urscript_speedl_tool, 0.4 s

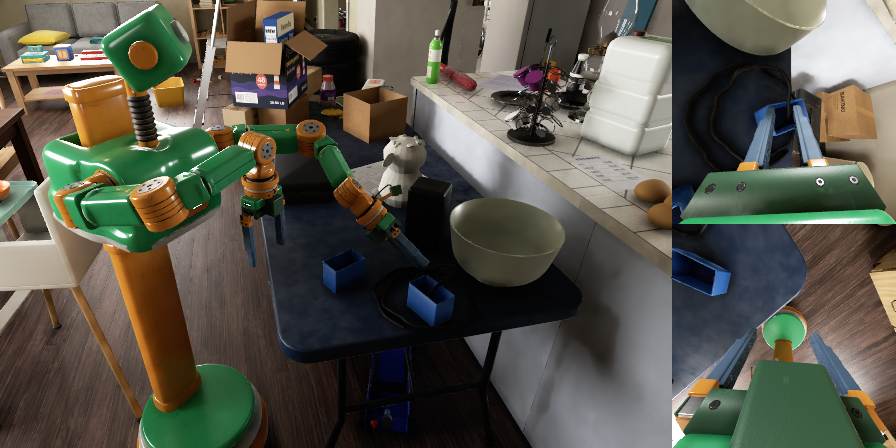R -146 551 788, 0 100 0, -54 0 -84, 80. L 191 626 846, 71 65 -26, 25 -59 -77, 26. Camera 743, 0 53 85, 100 0 0

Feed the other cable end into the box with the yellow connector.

speedl(in_tool([0.000, 0.000, 0.000, 0.00, 0.00, 0.00]), a=5) # right
rq_move(0) # right
speedl(in_tool([-0.018, -0.014, -0.050, 0.38, -0.17, -0.60]), a=5) # left
rq_move(172) # left
